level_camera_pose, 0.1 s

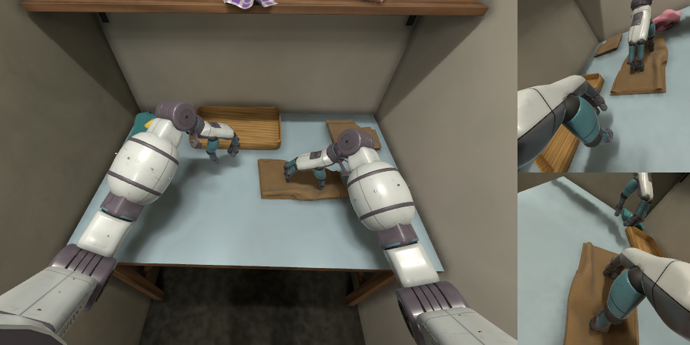R 172 707 528, -1 100 1, -94 -1 34, 100, tips 19 -3 153, 29 116 154, 6 119 154. L -126 626 588, 0 100 0, -79 0 -62, 45, tips 21 -26 153, 30 -91 155, 6 -91 155. Base. Camera 1529, 0 78 63, 100 0 0
R543677382499600501406499534100t500500500i500500500m500500500 L469657397500600500421500438045t500500500i500500500m500500500 B500500500

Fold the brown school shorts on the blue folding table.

R544678379499600501409499541099t502500500i500499500m500498500 Li500501500
